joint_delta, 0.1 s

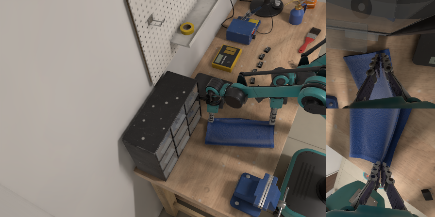R joints -21 27 144 15 89 2, 434 49 49, -8 25 -96, 32 -91 -26, 3. L joints -3 50 121 -2 85 23, 707 151 48, 9 3 -100, 33 -94 0, 4. Torso joints 100. Camera 340 890 1366, 39 -43 -82, -87 -48 -16

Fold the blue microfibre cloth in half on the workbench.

R515525526497503483497 L491521509498497511496
